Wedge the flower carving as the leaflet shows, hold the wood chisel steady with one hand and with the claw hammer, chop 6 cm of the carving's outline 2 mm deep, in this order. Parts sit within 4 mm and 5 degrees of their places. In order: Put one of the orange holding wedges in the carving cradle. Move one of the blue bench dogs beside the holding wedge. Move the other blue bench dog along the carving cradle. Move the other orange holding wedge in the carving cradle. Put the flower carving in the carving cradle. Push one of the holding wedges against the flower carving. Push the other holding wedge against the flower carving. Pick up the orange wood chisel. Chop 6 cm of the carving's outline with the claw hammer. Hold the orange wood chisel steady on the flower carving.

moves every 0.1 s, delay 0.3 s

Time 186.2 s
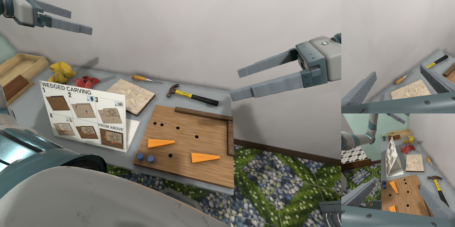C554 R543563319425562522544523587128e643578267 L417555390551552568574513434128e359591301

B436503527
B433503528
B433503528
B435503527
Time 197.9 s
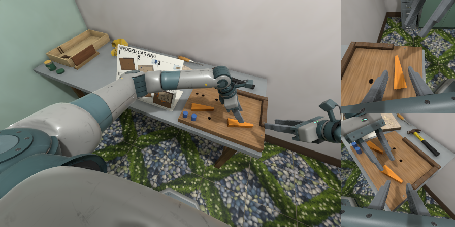C554 R609630332476577560593500537046e664569216 L588643351558581491484500401058e464596354

L499508500500500500494
L499518500
L499525500
L500528499
L502527499
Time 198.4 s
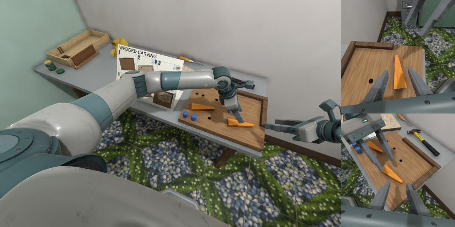C554 R609630332476577560593500537046e664569216 L588646351558581491484500401052e464597354

L505524498
L506520498500500499497
L507516498500500499497
L506514498
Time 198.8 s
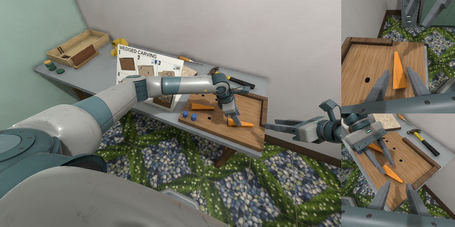C554 R609630332476577560593500537046e664569216 L589654351558581491484500401052e465601351

L504510499
L503507499
hold
L500501499500500500489
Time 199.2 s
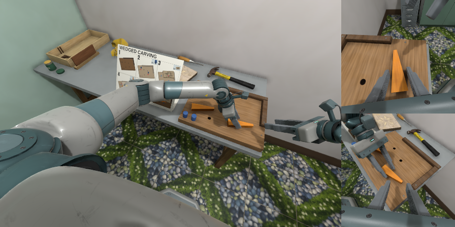C554 R609630332476577560593500537046e664569216 L591660350558581490484500401049e467604349

hold
L499499499500500500488
hold
hold
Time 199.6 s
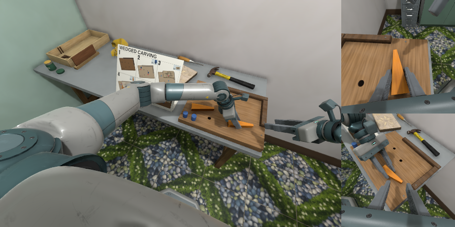C554 R609630332476577560593500537046e664569216 L592661350558581490484500401038e467604349

hold
L499498500
L499493500
L499486500
L499472500
L496462501
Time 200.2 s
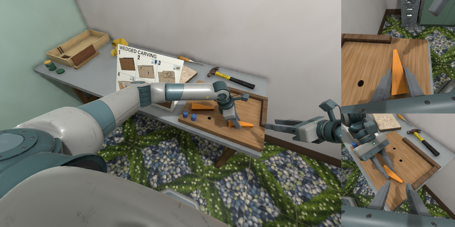C554 R609630332476577560593500537046e664569216 L592660350558581490484500401036e467604349

L484461507500502500500
L469468514500504500500
L450479525500506500500
L437490533500508500500
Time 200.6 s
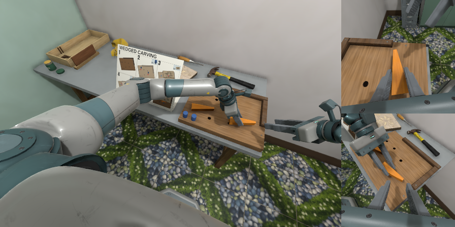C554 R609630332476577560593500537046e664569216 L591651351558581491484500401036e466600352

L435499535499508500500
L442508531499507500500
L460518520500505500500
L477526511
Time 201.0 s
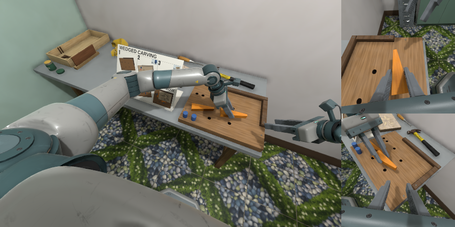C554 R609630332476577560593500537046e665569216 L572647361557581486476500403036e451596355

L490526504
L497521501
hold
L499506499
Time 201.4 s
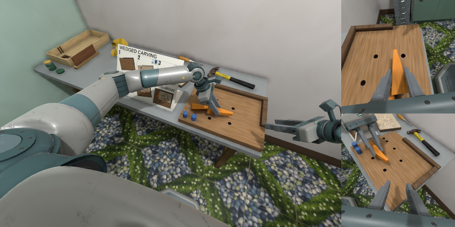C554 R609630331476577560593500537046e665569216 L564654365557581484472500404036e443598354

hold
hold
hold
hold
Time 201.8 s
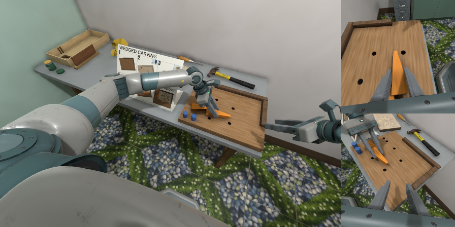C554 R609630332476577560593500537046e664569216 L564657365557581484472501404036e443599354

L498501500
L498504500
L498507500500501500500
L499510500
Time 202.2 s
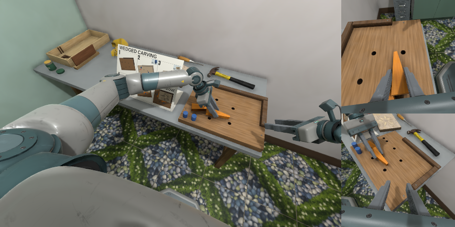C554 R609630332476577560593500537046e664569216 L564657365557581484472500404036e443600353

L499512500
L499513500
L499513501
L499511501499500501514
